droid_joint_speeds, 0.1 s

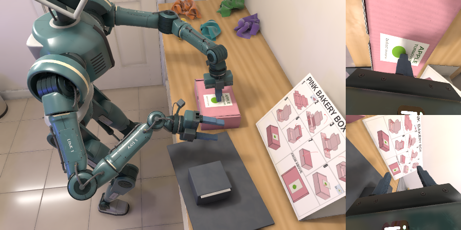R joints 20 47 -32 123 -11 -54 150, 556 -247 186, 98 0 -18, 18 1 98, 70. L joints 80 8 -83 60 78 -80 -31, 582 4 91, 12 -12 -99, 99 14 10, 0. Torso joints 375. Base. Camera 463 -836 917, -6 67 -74, 100 6 -3

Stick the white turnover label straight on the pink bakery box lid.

[0.22, 0.30, 0.10, -0.52, 0.44, 0.55, -0.04, 0.36, -0.04, 0.22, -0.02, 0.66, -0.06, -0.07, 0.44, 0.99, 0.006, 0.000, 0.000, 0.00]
